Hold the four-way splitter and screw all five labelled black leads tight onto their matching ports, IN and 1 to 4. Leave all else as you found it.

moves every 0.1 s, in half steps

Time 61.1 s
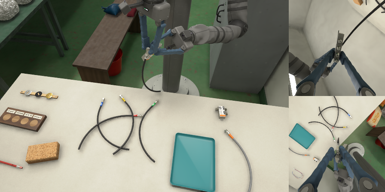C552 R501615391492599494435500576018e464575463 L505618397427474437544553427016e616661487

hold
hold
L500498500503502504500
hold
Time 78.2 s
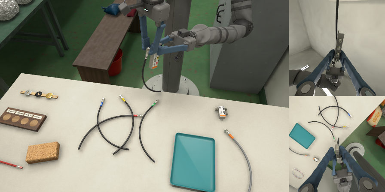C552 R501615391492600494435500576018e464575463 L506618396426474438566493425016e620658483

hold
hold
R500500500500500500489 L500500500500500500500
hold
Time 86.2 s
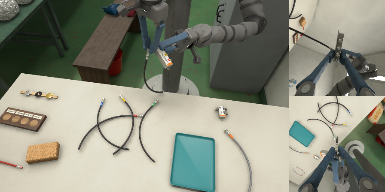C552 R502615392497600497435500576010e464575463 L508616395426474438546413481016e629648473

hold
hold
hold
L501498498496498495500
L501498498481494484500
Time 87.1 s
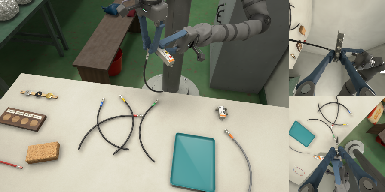C552 R502615392497600497435501576010e464575463 L508616395426475438531405501016e632643469

L502492501448482457500e519452467
L502492501448482457500
L502492501448482457500
L502492501448482457500
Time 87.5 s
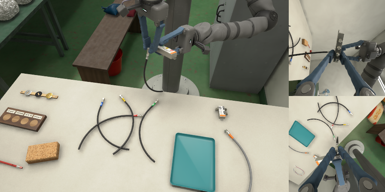C552 R502615392497600497435500576010e464575463 L508615395426475438508404529016e635636465

L499492502446482456500
L499492502446482456500
L499492502453484460500
L499494502467488472500
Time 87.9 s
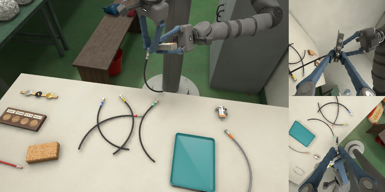C552 R502615392497600497435500576010e464575463 L508614395426475438483417553016e636630461

L502494501481494485500
hold
hold
hold
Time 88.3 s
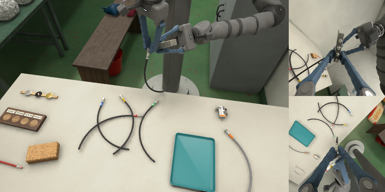C552 R502615392497600497435501576010e464575463 L508614395425476438476423559016e637628460

hold
R500500500
L500498500
hold
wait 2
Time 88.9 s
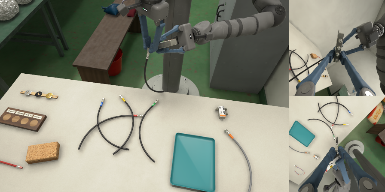C552 R502614392497600497435500576010e464575463 L508614395426475438477423559016e637628460

R500500500
hold
hold
hold
R500500500500500500510
R500500500500500500508
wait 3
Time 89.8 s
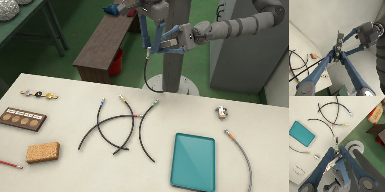C552 R502614392497600497435500576020e464575463 L508614395426475438477423559016e637628460

hold
hold
hold
L500500500508502506500
R497504501 L501502498535512529500
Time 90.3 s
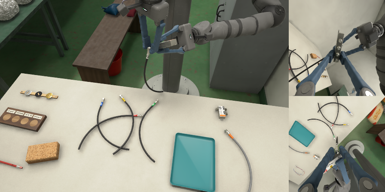C552 R502614392497600497435500576018e464575463 L508614395426475438478421558016e637628460

R497506501502500501500 L499506497561520552500
L500508496583528570500
L499510497592532579500
R500502500 L499510497596532581500
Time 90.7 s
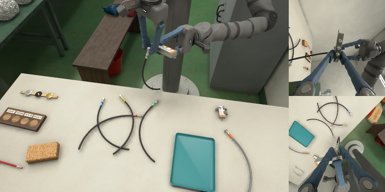C552 R501615392496600497435500576018e464575463 L508615395426475438515403521016e634637465

L498512499589530575500
L498508499564520555500e474550536
Le485528521
hold
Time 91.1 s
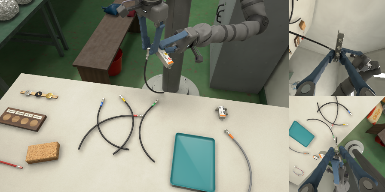C552 R501615392496600497435500576018e464575463 L508616395426475438542410487016e630646472

L500500500504502505500
hold
hold
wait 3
R500500500500500500482
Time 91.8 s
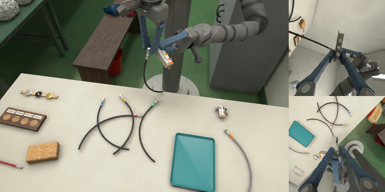C552 R501615392496600497435500576018e464575463 L508616395426475438543411485016e630646472

hold
hold
hold
hold
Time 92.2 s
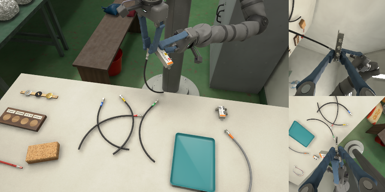C552 R501615392496600497435500576010e464575463 L508616395426475438543411485016e630646472

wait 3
L501498498492498494500
L501496498478492482500
L504496497465488471500
L504494497456484464500
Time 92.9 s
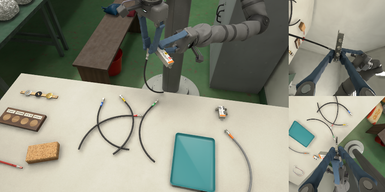C552 R501615392496600497435500576010e464575463 L508616395426475438537407493016e631645471

L503494499461486466500
L503496499472490476500
hold
hold
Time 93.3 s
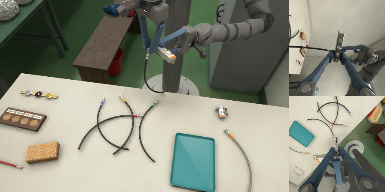C552 R502615392496600497435500576010e464575463 L508616395426475438523403511016e633641468

L501498498
hold
hold
L501496498486494488500
L503494499472490476500
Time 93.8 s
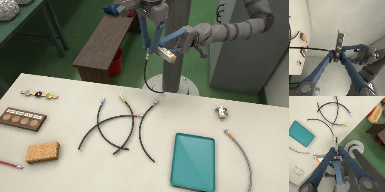C552 R502615392496600497435500576010e464575463 L508616395426475438522403513016e633640468

L503494499459484465500
L503494499456484464500
L503494499465488473500
hold
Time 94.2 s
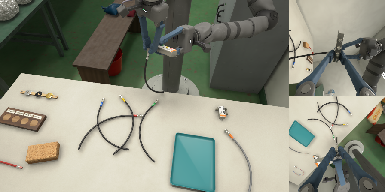C552 R502615392496600497435500576010e464575463 L508615395426475438503406534016e635636464

L503496499490496493500
hold
hold
hold
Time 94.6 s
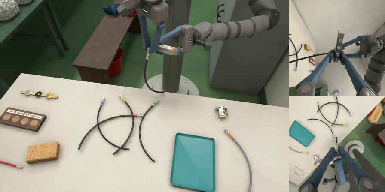C552 R502615392497600497435500576010e464575463 L508615395425475438500407538016e635635464

L500496500486494488500
L500494500470490475500
L502492501457484466500
L502492501456484464500e507460477
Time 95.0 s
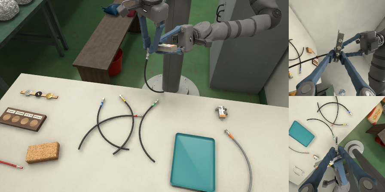C552 R502615392496600497435500576010e464575463 L508614395425475438490412547016e636632462

L502494501465488473500
hold
hold
hold
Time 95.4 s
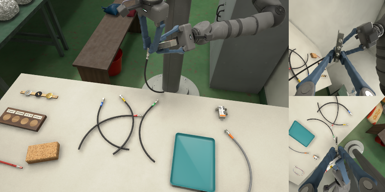C552 R502615392496600497435500576010e464575463 L508614395425475438477422559016e637628460

hold
R497502501500500500510
R497502501500500500508
hold
hold
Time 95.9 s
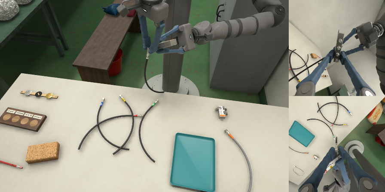C552 R501615392496600497435500576018e464575463 L508614395426475438477423559016e637628460

R500502500
hold
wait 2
L500500500505502503500
L498502499528510524500
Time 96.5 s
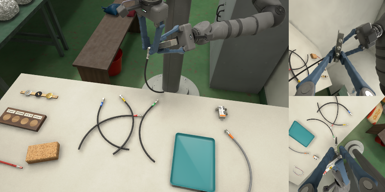C552 R501615392496600497435500576018e464575463 L508614395426475438477422559016e637628460

R502500501499500502500 L499506497557518547500
L499508497580526568500
L499510497590530578500e475576548
L499512497596532581500
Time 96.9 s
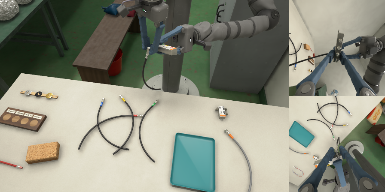C552 R501615392496600497435500576018e464575463 L508615395426475438507405530016e635636465

L499512497592532579500
L498510499571524559500
L498506499
hold
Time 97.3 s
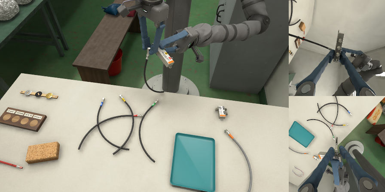C552 R501615392496600497435499576018e464575463 L508616395426475438541409488016e631645471

R500498500
hold
hold
R500500500500500500482
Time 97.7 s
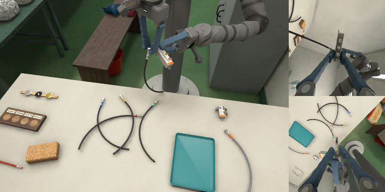C552 R501615392496600497435500576018e464575463 L508616395426475438543411485016e630646472

hold
hold
hold
hold
hold
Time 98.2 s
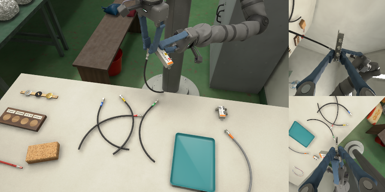C552 R502615392496600497435500576010e464575463 L508616395426475438543411485016e630646472

R500500500
hold
L501500498498498499500
L501498498485494490500
L501496498473490479500
L501494498460486468500
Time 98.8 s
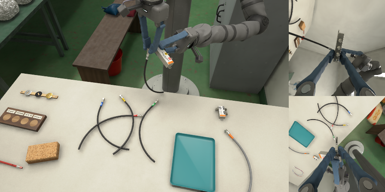C552 R502615392496600497435500576010e464575463 L508616395426474438539409491016e630646471

L501494498458484465500
L501494498465488471500
hold
hold
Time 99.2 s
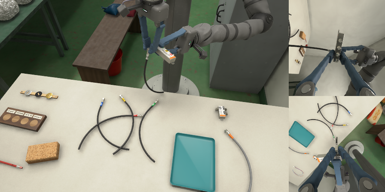C552 R502615392496600497435500576010e464575463 L508616395426475438524404510016e633641468

hold
hold
hold
L501496498486494488500
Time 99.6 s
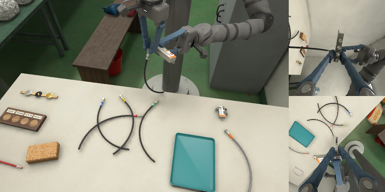C552 R502615392496600497435500576010e464575463 L508616395426475438523403512016e633641468

L500494500472488476500
L502492501458484467500
L502492501456484464500e514460473
L503494499465488473500
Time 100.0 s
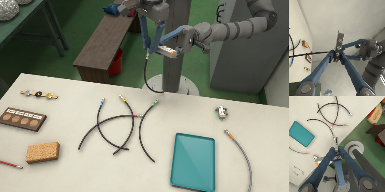C552 R502615392496600497435500576010e464575463 L508615395426475438506405532016e634637465

hold
L501496498490496493500
hold
hold
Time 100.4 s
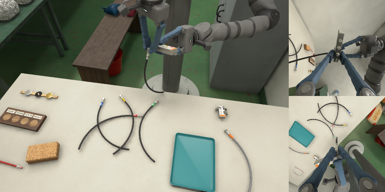C552 R502615392496600497435500576010e464575463 L508615395426475438500407538016e635635464

hold
L500496500485494490500
L500494500472490476500
L499492502458486467500
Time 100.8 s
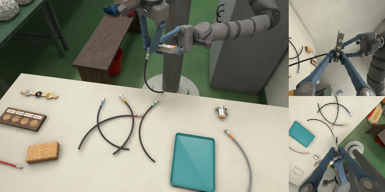C552 R502615392496600497435500576010e464575463 L508615395426475438493411545016e635633463

L499492502456484464500
L499494502465488473500
L500494500
L500496500490496493500
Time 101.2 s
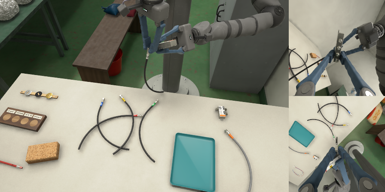C552 R502615392496600497435500576010e464575463 L508614395426475438478422558016e636629460

hold
hold
hold
R500500500500500500500
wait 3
R500500500
hold
hold
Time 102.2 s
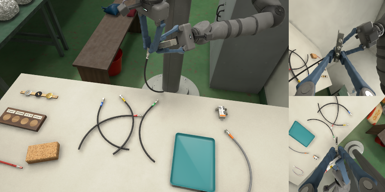C552 R502614392496600497435500576010e464574463 L508614395426475438477423559016e636629460

hold
R500500500500500500510
R500500500500500500508
hold
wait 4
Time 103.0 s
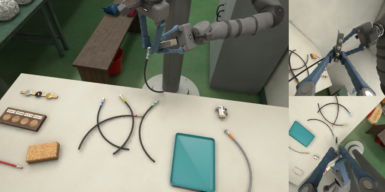C552 R502614392496600497435500576018e464574463 L508614395426475438477423559016e636629460

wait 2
R500502500 L500502500517506515500
R500504500501500498500 L501504498545516539500
L500508496572526562500
R500504500501502498500 L500510496588530575500
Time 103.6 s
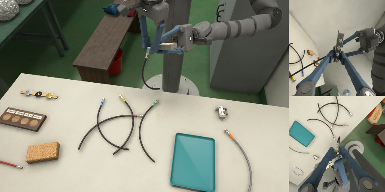C552 R502615392496600497435500576018e464575463 L508614395426475438492411546016e635633463

L500510496594532580500
L499512497596532584500
L498510499579526570500e466566548
L498508499552518547500e476542533
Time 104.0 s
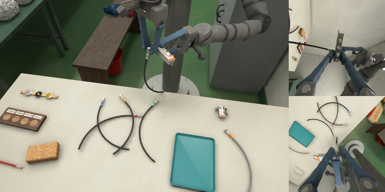C552 R501615392497600497436500577018e464575463 L508616395426474438535406497016e631645471

Le489516512
hold
hold
hold
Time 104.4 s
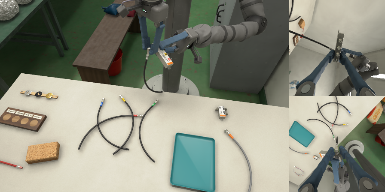C552 R502615392496600497436500577018e464575463 L508616395426474438544412485016e629647473

hold
R500500500500500500482
hold
hold
hold
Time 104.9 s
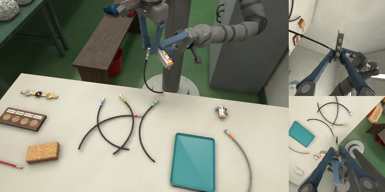C552 R502615392496600497436500577012e464575463 L508616395426474438544411485016e629647473

hold
hold
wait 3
L500498500491496491500
L500496500478492477500
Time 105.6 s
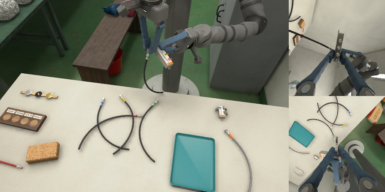C552 R502615392496600497436500577010e464575463 L508616395426474438544411486016e629647472

L503494499464488466500
L503494499455484461500
L503494499461486466500
hold
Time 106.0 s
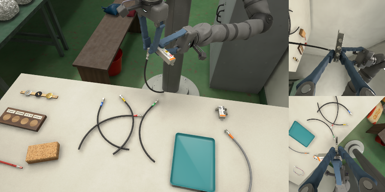C552 R502615392497600497436500577010e464575463 L508616395426475438527404507016e633641468

L500498500488496489500
hold
hold
hold
